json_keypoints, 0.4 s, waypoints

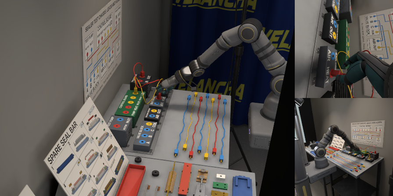R 597 -98 71, 44 -39 -81, 77 63 12, 12, tips 12 22 104, 13 57 106, 5 36 61. Base. Camera 341 1757 969, 15 -88 -44, -98 -19 3
{"arm": {"points": [543.3, -51.4, 167.5, 584.3, -108.0, 68.6, 609.0, -87.9, 72.6], "thumb": [12.2, 21.7, 104.1], "index": [12.9, 57.1, 105.6], "middle": [5.4, 35.9, 61.5]}, "base": [0.0, 0.0, 0.000]}

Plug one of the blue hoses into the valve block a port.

{"arm": {"points": [524.2, -13.9, 221.8, 554.3, -54.7, 111.9, 580.7, -37.0, 117.3], "index": [13.2, 57.1, 105.3], "middle": [5.4, 36.1, 61.8]}, "base": [0.1, -0.1, 0.000]}
